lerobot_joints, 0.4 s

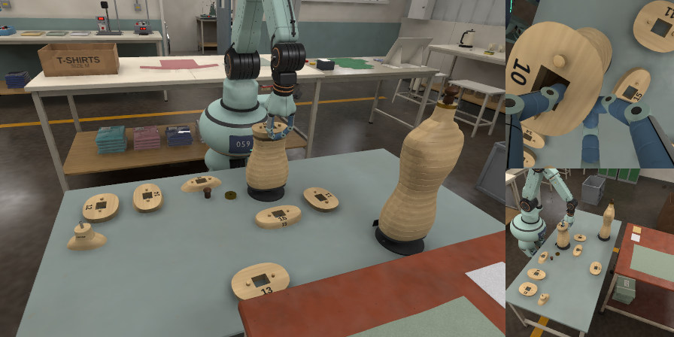R joints -2 11 123 0 48 1, 330 11 247, -18 0 -98, 98 1 -18, 17, tips 0 -36 146, 5 4 144, -5 4 144. Torso joints 275. Base. Camera 1167 -352 635, -82 28 -49, 31 95 3
{"j1.pos": -1.7, "j2.pos": 11.0, "j3.pos": 123.0, "j4.pos": 0.0, "j5.pos": 48.3, "j6.pos": 1.0, "grip.pos": 12, "thumb_x.pos": 0.0, "thumb_y.pos": -36.1, "thumb_z.pos": 145.7, "index_x.pos": 5.3, "index_y.pos": 4.2, "index_z.pos": 143.5, "middle_x.pos": -4.9, "middle_y.pos": 4.1, "middle_z.pos": 144.4, "t1.pos": 275.3, "forward.pos": 0.0, "left.pos": 0.0, "turn_left.pos": 0.0}

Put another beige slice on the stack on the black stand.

{"j1.pos": -1.8, "j2.pos": 12.1, "j3.pos": 123.1, "j4.pos": 0.0, "j5.pos": 47.1, "j6.pos": 1.0, "grip.pos": 12, "thumb_x.pos": 0.0, "thumb_y.pos": -16.3, "thumb_z.pos": 138.2, "index_x.pos": -14.3, "index_y.pos": -7.7, "index_z.pos": 128.6, "middle_x.pos": 15.2, "middle_y.pos": -9.7, "middle_z.pos": 128.4, "t1.pos": 275.3, "forward.pos": -0.1, "left.pos": -0.2, "turn_left.pos": 0.0}
